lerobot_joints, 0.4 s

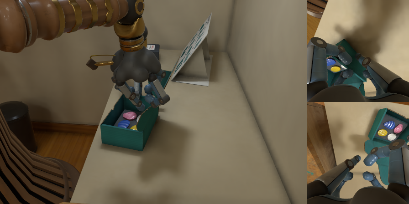R joints 97 87 -99 133 78 -78 9, 462 -478 254, 14 2 -99, 88 46 13, 14, tips 0 0 179, 34 0 132, 0 34 132, -34 0 132. L joints 13 78 -115 94 78 -55 -28, 566 -130 50, -3 -21 -98, 39 90 -20, 13, tips 0 0 179, 34 0 132, 0 -33 133, -34 0 132. Torso joints 407. Base. Camera 251 -1121 689, 30 79 -53, 94 -34 3
{"right_j1.pos": 97.4, "right_j2.pos": 87.1, "right_j3.pos": -99.2, "right_j4.pos": 132.8, "right_j5.pos": 77.6, "right_j6.pos": -78.1, "right_j7.pos": 9.1, "right_grip.pos": 7, "right_thumb_x.pos": 0.0, "right_thumb_y.pos": 0.3, "right_thumb_z.pos": 179.1, "right_index_x.pos": 33.8, "right_index_y.pos": 0.0, "right_index_z.pos": 132.4, "right_middle_x.pos": -0.3, "right_middle_y.pos": 34.3, "right_middle_z.pos": 132.2, "right_ring_x.pos": -33.8, "right_ring_y.pos": 0.4, "right_ring_z.pos": 131.7, "left_j1.pos": 13.2, "left_j2.pos": 78.5, "left_j3.pos": -114.6, "left_j4.pos": 94.5, "left_j5.pos": 78.5, "left_j6.pos": -55.0, "left_j7.pos": -28.1, "left_grip.pos": 7, "left_thumb_x.pos": 0.0, "left_thumb_y.pos": -0.3, "left_thumb_z.pos": 179.0, "left_index_x.pos": 33.8, "left_index_y.pos": 0.0, "left_index_z.pos": 131.6, "left_middle_x.pos": 0.2, "left_middle_y.pos": -33.4, "left_middle_z.pos": 132.9, "left_ring_x.pos": -34.4, "left_ring_y.pos": 0.1, "left_ring_z.pos": 132.1, "t1.pos": 407.4, "forward.pos": 0.0, "left.pos": 0.0, "turn_left.pos": 0.0}

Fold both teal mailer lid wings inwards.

{"right_j1.pos": 97.5, "right_j2.pos": 87.0, "right_j3.pos": -103.2, "right_j4.pos": 133.8, "right_j5.pos": 71.8, "right_j6.pos": -75.8, "right_j7.pos": -2.6, "right_grip.pos": 7, "right_thumb_x.pos": 0.0, "right_thumb_y.pos": 0.8, "right_thumb_z.pos": 178.6, "right_index_x.pos": 34.5, "right_index_y.pos": 0.2, "right_index_z.pos": 133.0, "right_middle_x.pos": 0.4, "right_middle_y.pos": 34.0, "right_middle_z.pos": 132.0, "right_ring_x.pos": -33.9, "right_ring_y.pos": 0.4, "right_ring_z.pos": 131.9, "left_j1.pos": 12.4, "left_j2.pos": 78.1, "left_j3.pos": -115.5, "left_j4.pos": 93.8, "left_j5.pos": 77.0, "left_j6.pos": -55.2, "left_j7.pos": -26.9, "left_grip.pos": 8, "left_thumb_x.pos": 0.0, "left_thumb_y.pos": -0.3, "left_thumb_z.pos": 179.0, "left_index_x.pos": 33.8, "left_index_y.pos": 0.0, "left_index_z.pos": 131.7, "left_middle_x.pos": -1.3, "left_middle_y.pos": -35.4, "left_middle_z.pos": 139.8, "left_ring_x.pos": -34.4, "left_ring_y.pos": -0.1, "left_ring_z.pos": 132.3, "t1.pos": 406.7, "forward.pos": -0.1, "left.pos": 0.1, "turn_left.pos": 0.0}
